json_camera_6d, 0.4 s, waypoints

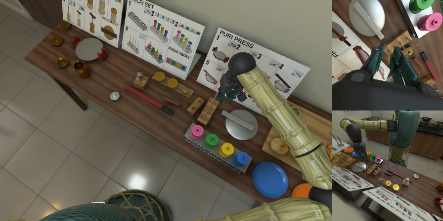R 252 -59 939, 1 39 92, -100 6 -2, 24. Base. Camera 1043, -1 -38 -93
{"arm": {"position": [0.252, -0.059, 0.939], "rotation": [0.067, 0.918, -0.390, -0.998, 0.065, -0.020], "gripper": 0.024}, "base": [0.000, 0.000, 0.000]}

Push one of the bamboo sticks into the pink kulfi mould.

{"arm": {"position": [0.235, -0.111, 0.961], "rotation": [-0.101, 0.923, -0.372, -0.995, -0.092, 0.043], "gripper": 0.024}, "base": [0.000, 0.000, 0.000]}
